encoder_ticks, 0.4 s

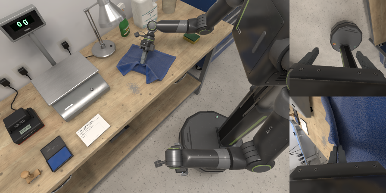R joints 12 24 80 67 -75 19, 535 -248 949, 31 66 -68, -29 -62 -73, 4. L joints -1 15 91 26 -106 10, 331 296 852, -27 -17 -95, 17 -98 13, 110. Torso joints 906. Camera 444 473 1743, 8 -51 -85, -100 -2 -8
2190,2317,2956,2813,1198,2259,4,2040,2223,3083,2342,843,2162,110,906

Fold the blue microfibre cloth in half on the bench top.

2143,2417,2877,3032,1232,2109,0,2040,2223,3082,2342,843,2162,110,906
